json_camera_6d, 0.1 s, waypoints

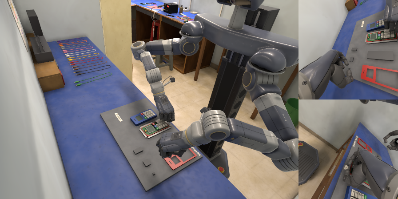R 87 104 940, -4 79 61, 54 53 -65, 8, tips 18 31 107, 18 63 108, 6 44 74, -10 40 66, -22 39 60. L 76 203 672, -4 79 61, 95 22 -22, 7, tips 18 -31 106, 18 -63 107, 7 -43 74, -10 -40 66, -22 -39 60. Base. Camera 673, 4 -79 -61
{"right": {"position": [0.087, 0.104, 0.940], "rotation": [0.843, -0.304, 0.443, 0.536, 0.533, -0.655], "gripper": 0.008, "thumb": [0.018, 0.031, 0.107], "index": [0.018, 0.063, 0.108], "middle": [0.006, 0.044, 0.074], "ring": [-0.010, 0.040, 0.066], "little": [-0.022, 0.039, 0.060]}, "left": {"position": [0.076, 0.203, 0.672], "rotation": [0.305, -0.573, 0.761, 0.951, 0.218, -0.217], "gripper": 0.007, "thumb": [0.018, -0.031, 0.106], "index": [0.018, -0.063, 0.107], "middle": [0.007, -0.043, 0.074], "ring": [-0.010, -0.040, 0.066], "little": [-0.022, -0.039, 0.060]}, "base": [0.000, 0.000, 0.000]}

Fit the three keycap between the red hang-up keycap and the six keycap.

{"right": {"position": [0.087, 0.104, 0.940], "rotation": [0.843, -0.304, 0.443, 0.536, 0.533, -0.655], "gripper": 0.007, "thumb": [0.018, 0.031, 0.107], "index": [0.018, 0.063, 0.108], "middle": [0.006, 0.044, 0.073], "ring": [-0.010, 0.040, 0.066], "little": [-0.021, 0.039, 0.060]}, "left": {"position": [0.076, 0.203, 0.672], "rotation": [0.305, -0.573, 0.761, 0.951, 0.218, -0.218], "gripper": 0.007, "thumb": [0.018, -0.032, 0.106], "index": [0.018, -0.062, 0.108], "middle": [0.007, -0.043, 0.074], "ring": [-0.010, -0.040, 0.066], "little": [-0.021, -0.039, 0.059]}, "base": [0.001, 0.000, 0.000]}
